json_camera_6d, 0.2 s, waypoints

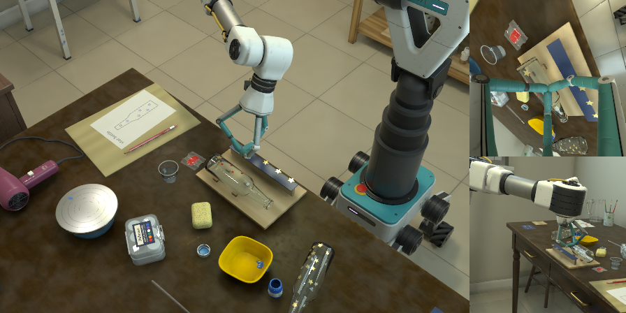R 10 5 1376, -27 83 48, 94 34 -7, 0, tips 0 -6 168, 6 3 169, -5 3 168. Camera 1087, -3 -67 -74
{"arm": {"position": [0.010, 0.005, 1.376], "rotation": [0.219, -0.436, 0.873, 0.938, 0.339, -0.066], "gripper": 0.000, "thumb": [0.000, -0.006, 0.168], "index": [0.006, 0.003, 0.169], "middle": [-0.005, 0.003, 0.168]}}

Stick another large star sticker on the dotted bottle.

{"arm": {"position": [0.004, 0.009, 1.369], "rotation": [0.209, -0.407, 0.889, 0.933, 0.355, -0.057], "gripper": 0.000, "thumb": [0.000, -0.002, 0.166], "index": [0.001, 0.001, 0.166], "middle": [-0.001, 0.001, 0.165]}}
